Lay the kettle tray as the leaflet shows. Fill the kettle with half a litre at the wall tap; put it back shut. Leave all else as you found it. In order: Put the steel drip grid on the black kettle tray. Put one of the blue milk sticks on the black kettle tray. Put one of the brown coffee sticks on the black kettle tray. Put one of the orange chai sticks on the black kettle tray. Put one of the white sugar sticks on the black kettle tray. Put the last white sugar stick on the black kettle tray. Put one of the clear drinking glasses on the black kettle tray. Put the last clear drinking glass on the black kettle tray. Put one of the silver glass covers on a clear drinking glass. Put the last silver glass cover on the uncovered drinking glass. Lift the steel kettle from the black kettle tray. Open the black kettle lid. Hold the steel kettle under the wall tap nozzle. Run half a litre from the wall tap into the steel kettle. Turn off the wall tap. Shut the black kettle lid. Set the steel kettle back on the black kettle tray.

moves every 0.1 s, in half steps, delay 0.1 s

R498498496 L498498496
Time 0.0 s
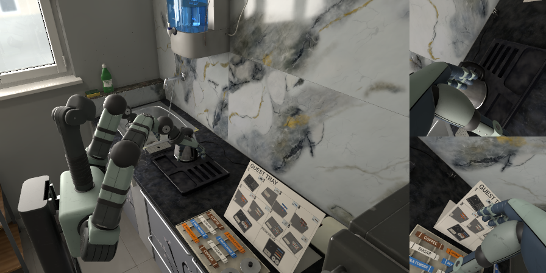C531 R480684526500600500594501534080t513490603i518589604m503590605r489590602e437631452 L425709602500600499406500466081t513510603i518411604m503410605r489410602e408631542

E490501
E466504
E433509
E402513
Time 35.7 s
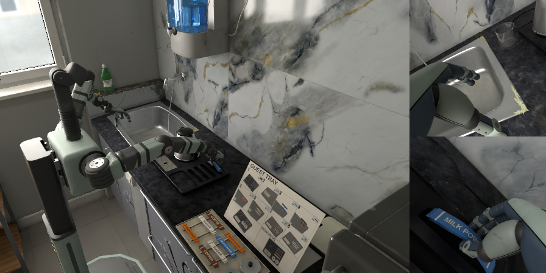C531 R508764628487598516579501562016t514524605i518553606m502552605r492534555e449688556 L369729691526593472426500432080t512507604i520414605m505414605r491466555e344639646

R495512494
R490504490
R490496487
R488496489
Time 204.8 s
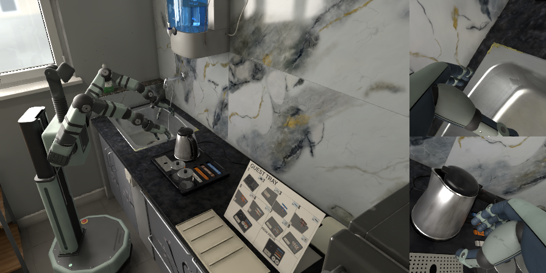C531 R436727641510596527599488503040t512512604i518566605m503565605r489566602e357649589 L427747744500600500407499464081t541501603i518398598m503395600r489399596e341665734

Lt499426463m501481488r497485490
Lt482452475m500490492r498490491
Lt484478489i501497496m500496496r499494493
Lt493497500i497508507m500507506r499498498
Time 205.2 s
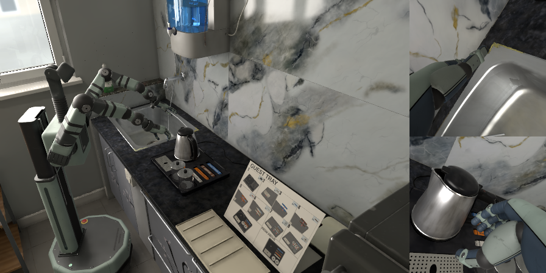C531 R436727641510596527599488503040t512512604i518566605m503565605r489566602e357649589 L427747744500600500407499464029t556419565i522383586m504372587r486381585e341665734

Lt494511508i493532520m499541519r501522514
Lt487524511i493559520m500578505r503565513
Lt477533505i496560511m501579472r506582481
Lt472535495i499545500m502550461r505560458
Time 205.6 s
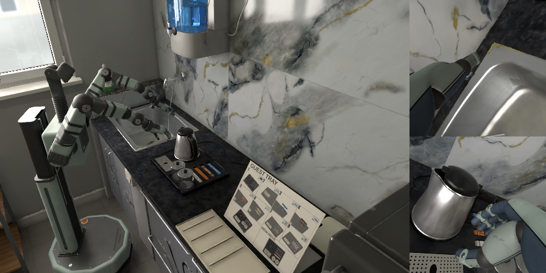C531 R436727641510596527599488503040t512512604i518566605m503565605r489566602e357649589 L427747744500600500407499464000t539437575i514436608m504447594r488442596e341665734

Lt481524493r503524461
Lt488514495
Lt494503496i500502500m500501495r500501495
R501498494t501498500i500502500m501503500r500502500 L499496494498500498500t497501498m500500496r500500498
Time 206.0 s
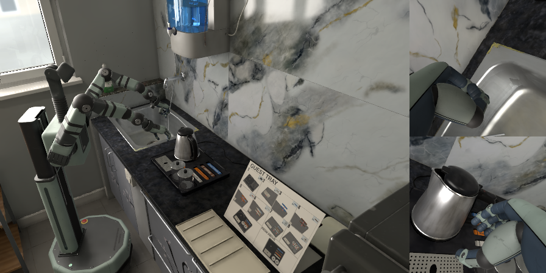C531 R436727641510596527599488503040t512512604i518566605m503565605r489566602e357649589 L427747744500600500407499464000t519462569i514459605m505464566r491466557e341665734

R516500475506502497500t501495500i500505500m501506500r500506500 L502490480494496496500t499501499i500501500
R534504453513504493500t500492500i500509500m500509500r500509500 L505480462487492491500
R556508432517502491500t500492500i500508500m500508500r500508500 L511474445481488486500t499501500
R571510424517502491500 L514470435477486482500
